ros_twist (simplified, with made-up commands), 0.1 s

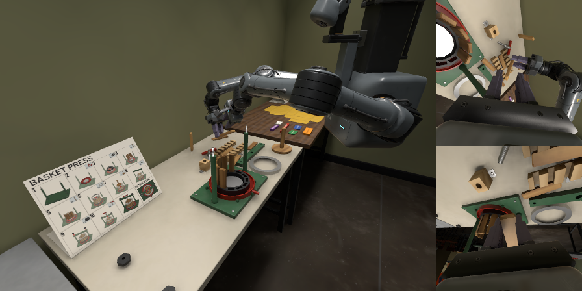R 601 -230 178, -23 50 -83, -66 -71 -24, 29. L 551 -57 318, 30 -63 -71, 30 -64 70, 30. Base. Camera 516 904 664, 7 -90 -44, -100 -7 -2

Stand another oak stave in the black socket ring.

right_twist: {linear: {x: -0.002, y: 0.110, z: 0.059}, angular: {x: 0.05, y: 0.43, z: -0.45}}
right_gripper: {position: 0.000}
left_twist: {linear: {x: 0.000, y: 0.000, z: 0.000}, angular: {x: 0.00, y: 0.00, z: 0.00}}
left_gripper: {position: 0.030}
cmd_vel: {linear: {x: 0.000, y: 0.000}, angular: {z: 0.00}}
